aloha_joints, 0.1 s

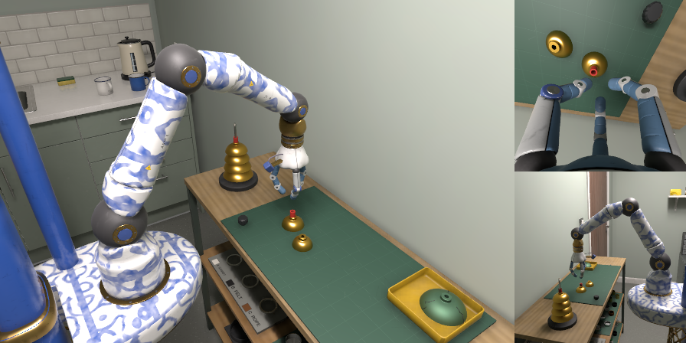R joints 7 25 8 99 -4 57 -66, 523 -10 120, 0 1 -100, 37 93 0, 29, tips 0 -23 147, 19 11 146, -19 11 147. Torso joints 517. Base. Camera -52 -680 706, 49 71 -51, 81 -58 -3
[0.130, 0.433, 0.136, 1.722, -0.062, 0.994, -1.159, 0.20, 0.000, -0.023, 0.147, 0.019, 0.011, 0.146, -0.019, 0.011, 0.147, 0.517, 0.000, 0.000, 0.000]

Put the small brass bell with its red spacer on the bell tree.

[0.146, 0.486, 0.121, 1.770, -0.074, 0.889, -1.167, 0.20, 0.000, -0.022, 0.147, 0.019, 0.011, 0.146, -0.019, 0.011, 0.147, 0.518, 0.000, 0.000, 0.000]
